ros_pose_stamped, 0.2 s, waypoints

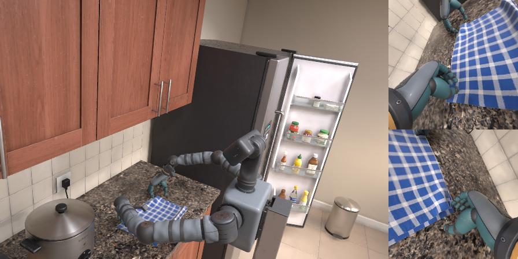R 567 -238 933, -16 -12 -98, 79 58 -20, 58, tips 15 10 125, 21 83 126, 4 83 125, -13 84 122, -28 86 110. L 564 55 929, 2 -4 -100, -47 88 -4, 9, tips 15 -34 125, 21 -58 125, 4 -58 125, -13 -59 122, -28 -61 109. Camera -118 1004 1886, 37 -86 -35, -89 -43 14
right_pose: {position: {x: 0.5672, y: -0.2379, z: 0.9328}, orientation: {x: -0.450, y: -0.887, z: 0.092, w: 0.046}}
right_gripper: {position: 0.0577}
right_thumb: {thumb_x: 0.0151, thumb_y: 0.0104, thumb_z: 0.1245}
right_index: {index_x: 0.0209, index_y: 0.0835, index_z: 0.1256}
right_middle: {middle_x: 0.0038, middle_y: 0.0827, middle_z: 0.1254}
right_ring: {ring_x: -0.0127, ring_y: 0.0836, ring_z: 0.1219}
right_little: {little_x: -0.0279, little_y: 0.0858, little_z: 0.1096}
left_pose: {position: {x: 0.5640, y: 0.0550, z: 0.9295}, orientation: {x: -0.240, y: 0.970, z: -0.021, w: 0.005}}
left_gripper: {position: 0.0090}
left_thumb: {thumb_x: 0.0147, thumb_y: -0.0343, thumb_z: 0.1249}
left_index: {index_x: 0.0212, index_y: -0.0585, index_z: 0.1253}
left_middle: {middle_x: 0.0038, middle_y: -0.0582, middle_z: 0.1251}
left_ring: {ring_x: -0.0128, ring_y: -0.0587, ring_z: 0.1216}
left_little: {little_x: -0.0280, little_y: -0.0607, little_z: 0.1093}

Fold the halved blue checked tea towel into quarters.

right_pose: {position: {x: 0.5671, y: -0.2381, z: 0.9359}, orientation: {x: -0.449, y: -0.887, z: 0.091, w: 0.047}}
right_gripper: {position: 0.0582}
right_thumb: {thumb_x: 0.0153, thumb_y: 0.0103, thumb_z: 0.1245}
right_index: {index_x: 0.0204, index_y: 0.0847, index_z: 0.1249}
right_middle: {middle_x: 0.0038, middle_y: 0.0828, middle_z: 0.1254}
right_ring: {ring_x: -0.0127, ring_y: 0.0838, ring_z: 0.1220}
left_pose: {position: {x: 0.5628, y: 0.0545, z: 0.9333}, orientation: {x: -0.240, y: 0.971, z: -0.021, w: 0.005}}
left_gripper: {position: 0.0099}
left_thumb: {thumb_x: 0.0149, thumb_y: -0.0342, thumb_z: 0.1243}
left_index: {index_x: 0.0212, index_y: -0.0586, index_z: 0.1253}
left_middle: {middle_x: 0.0038, middle_y: -0.0587, middle_z: 0.1256}
left_ring: {ring_x: -0.0128, ring_y: -0.0588, ring_z: 0.1216}
left_little: {little_x: -0.0280, little_y: -0.0608, little_z: 0.1092}
